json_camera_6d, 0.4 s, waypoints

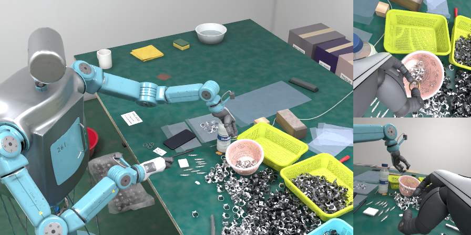R -56 189 1739, 25 20 95, 91 -39 -16, 21, tips 17 22 107, 17 72 108, 6 43 74. L 234 87 1856, 25 93 -26, -40 -15 -91, 8, tips 18 -30 107, 18 -62 108, 6 -45 64. Camera 1311, -1 -82 -57
{"right": {"position": [-0.056, 0.189, 1.739], "rotation": [-0.343, -0.898, 0.277, 0.905, -0.394, -0.157], "gripper": 0.021, "thumb": [0.017, 0.022, 0.107], "index": [0.017, 0.072, 0.108], "middle": [0.006, 0.043, 0.074]}, "left": {"position": [0.234, 0.087, 1.856], "rotation": [0.882, -0.332, -0.334, -0.398, -0.149, -0.905], "gripper": 0.008, "thumb": [0.018, -0.030, 0.107], "index": [0.018, -0.062, 0.108], "middle": [0.006, -0.045, 0.064]}}

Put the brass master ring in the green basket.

{"right": {"position": [-0.056, 0.189, 1.739], "rotation": [-0.343, -0.898, 0.276, 0.905, -0.394, -0.157], "gripper": 0.021, "thumb": [0.017, 0.022, 0.107], "index": [0.016, 0.072, 0.107], "middle": [0.006, 0.043, 0.074]}, "left": {"position": [0.306, 0.075, 1.863], "rotation": [0.887, -0.356, -0.295, -0.289, 0.070, -0.955], "gripper": 0.005, "thumb": [0.018, -0.032, 0.104], "index": [0.018, -0.059, 0.107], "middle": [0.006, -0.045, 0.064]}}
